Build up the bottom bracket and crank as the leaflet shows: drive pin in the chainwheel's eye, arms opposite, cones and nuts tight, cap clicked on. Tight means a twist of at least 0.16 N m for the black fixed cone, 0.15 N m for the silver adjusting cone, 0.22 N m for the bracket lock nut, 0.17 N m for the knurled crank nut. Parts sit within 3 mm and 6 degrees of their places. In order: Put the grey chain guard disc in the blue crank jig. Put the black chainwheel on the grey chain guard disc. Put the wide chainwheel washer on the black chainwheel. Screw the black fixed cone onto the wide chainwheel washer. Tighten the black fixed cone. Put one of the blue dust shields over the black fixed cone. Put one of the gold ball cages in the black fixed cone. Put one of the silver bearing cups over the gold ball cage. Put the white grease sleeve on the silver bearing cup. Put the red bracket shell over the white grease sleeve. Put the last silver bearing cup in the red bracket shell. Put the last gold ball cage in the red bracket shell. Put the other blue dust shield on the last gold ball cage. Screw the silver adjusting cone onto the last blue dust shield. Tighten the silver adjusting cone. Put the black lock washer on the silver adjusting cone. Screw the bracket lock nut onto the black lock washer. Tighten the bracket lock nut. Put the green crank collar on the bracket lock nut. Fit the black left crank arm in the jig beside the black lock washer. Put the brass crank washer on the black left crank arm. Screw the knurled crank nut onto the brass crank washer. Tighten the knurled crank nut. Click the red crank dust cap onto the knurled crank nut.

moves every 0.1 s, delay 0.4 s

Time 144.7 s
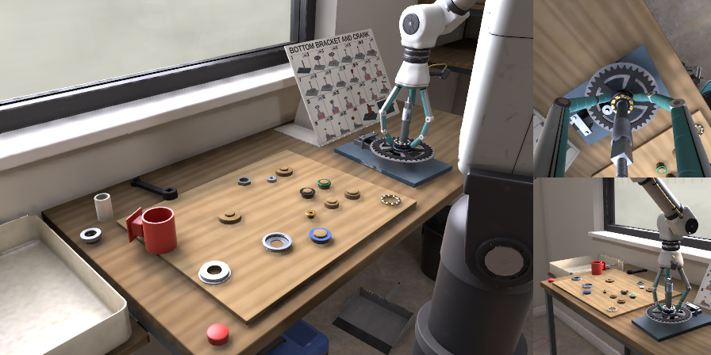C527 R590614524500600500460500408050t500469699i527516700m473517700e632479474

R500462498e513492489
R500451498
R500445498
R500443499
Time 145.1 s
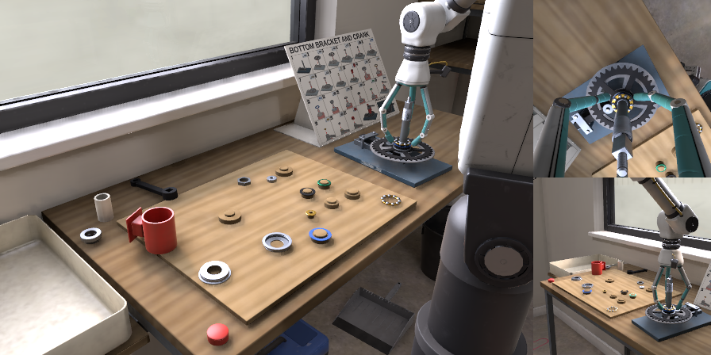C527 R590612524500600500460500408052t500468700i528516700m472517700e632478473

R499445499
R499453499e509490489
R499463498
R500475498
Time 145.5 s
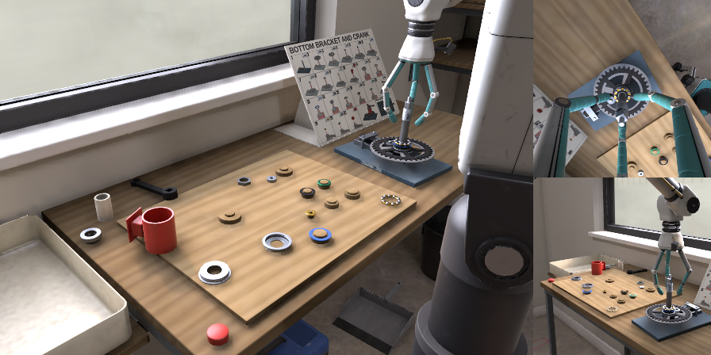C527 R591597524500600501460501408052t500468700i528516700m472516700e638473468

hold
hold
R499498499
hold
